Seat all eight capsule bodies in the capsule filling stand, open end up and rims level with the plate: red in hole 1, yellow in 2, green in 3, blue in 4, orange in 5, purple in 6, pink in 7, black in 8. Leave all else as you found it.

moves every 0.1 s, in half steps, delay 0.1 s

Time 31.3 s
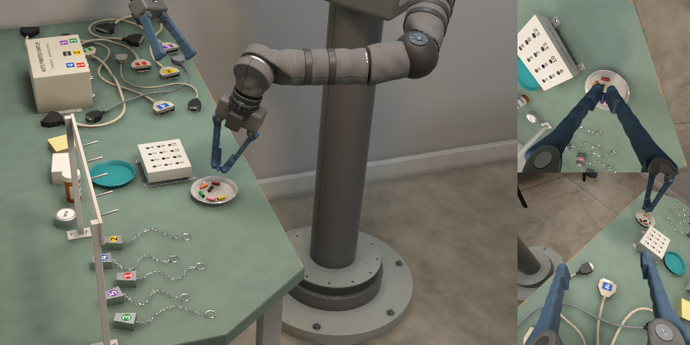C534 R461744733552562441454462420124e443701854 L490764645467594495583526450007e595701657

L449490524409614510500
L440492527407608504500
L436492528402604497500e480508508
L433494531398600492500e469502511
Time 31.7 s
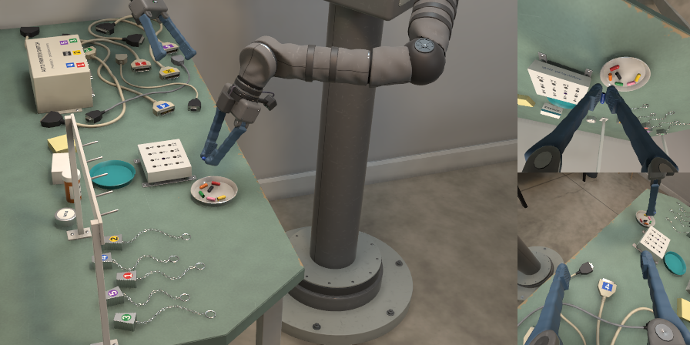C534 R461744733552562441454463420124e443701854 L482763648453585475536493407007e595704658

L431494533393596487500e459498512
L429492533390590481500e450496515
L427490534387584475500e437492521
L429490535385578472500e427488525
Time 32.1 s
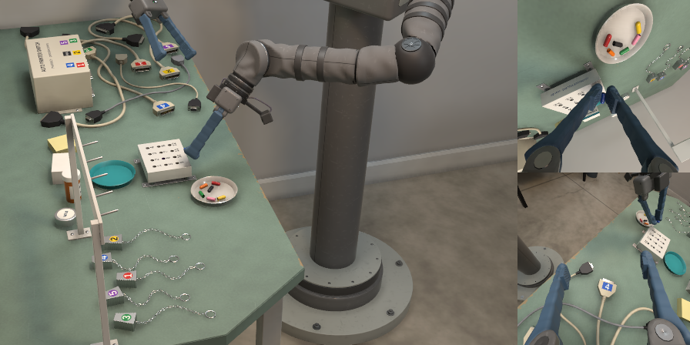C534 R461744733552562441454463420124e443701854 L471762653442570458485440421007e587703660

L430488537382572467500e419484531
L431488538378566462500e412482538
L434488538376558458500e404482548
L438490537374550455500e401484556
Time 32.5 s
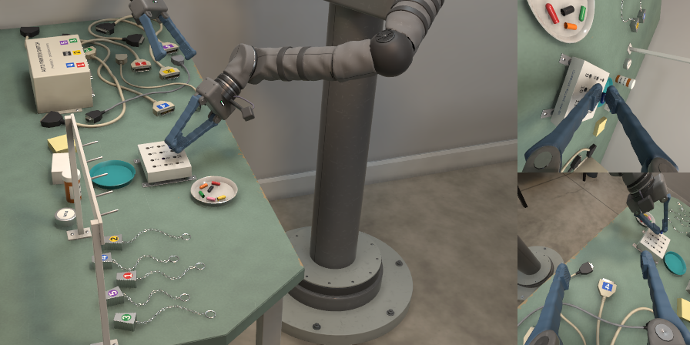C534 R461744733552562441454463420124e443701854 L460761658434550444451415483007e574700665

L446490536371542452500e403490563
L451492533369536448500e405496572
L460494530371528447500e414506578
L466498528375518448500e435532574
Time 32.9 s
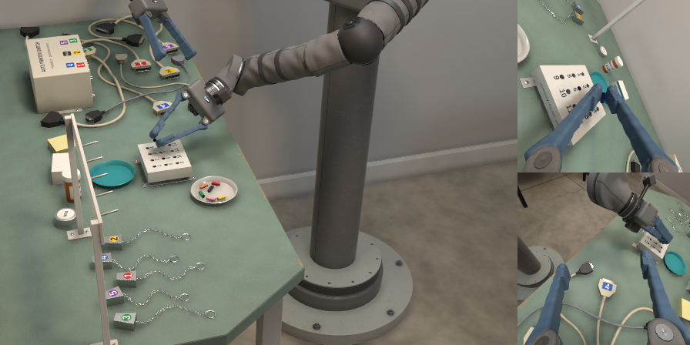C534 R461744733552562441454463420124e443701854 L451760664429522434433450555007e559699675

L477506522399510458500e461552563
L486516517426504469500e484560546
L494516508458502482500e497544528
hold
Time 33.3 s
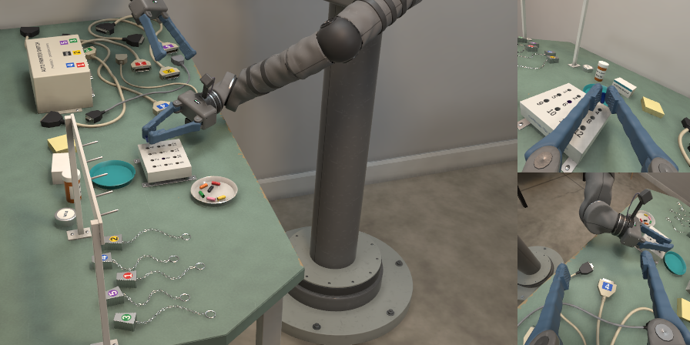C534 R461744733552562441454463420124e443701854 L448761667428505431431493572007e554707684

hold
L500500500499500499500
hold
hold
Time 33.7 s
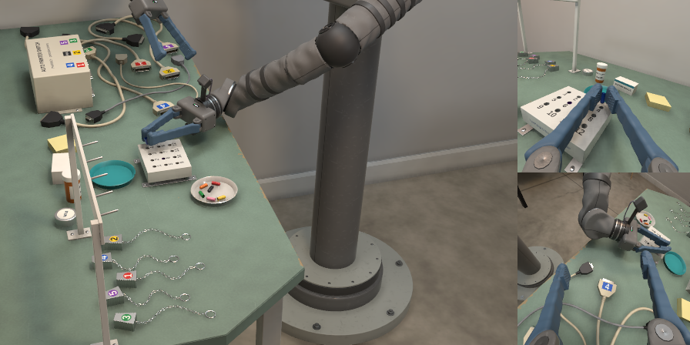C534 R461744733552562441454463420124e443701854 L447762667428503431431499572007e554708684

L500500500
hold
L500504500
L500510500
L501514501
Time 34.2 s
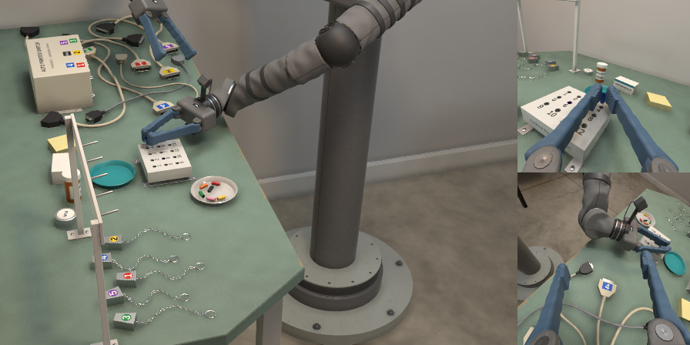C534 R461744733552562441454463420124e443701854 L447762667428504431431499572007e554708685

L501516501
L501516501
L500512500
hold
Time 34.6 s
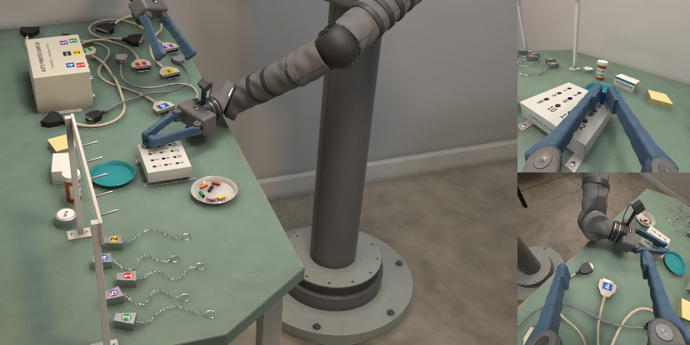C534 R461744733552562441454463420124e443701854 L448764667428504431431498572007e554710686

hold
hold
L500502500500500500505
hold
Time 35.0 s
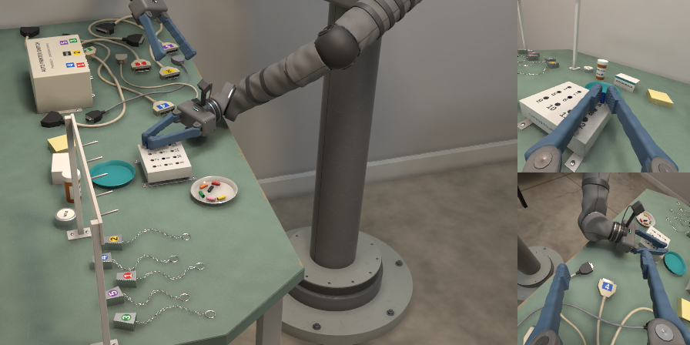C534 R461744733552562441454463420124e443701854 L447764667428504431431498572007e554710686

hold
hold
hold
hold
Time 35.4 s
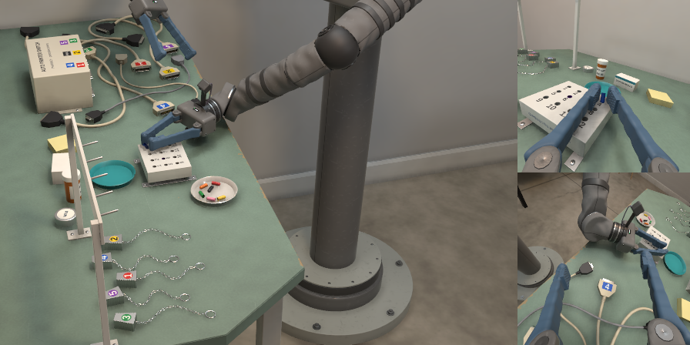C534 R461744733552562441454463420124e443701854 L447765667428504431431498572012e554710686

L497500497
L494498494e503506500
L489498488e504510501
L488498487e504512501
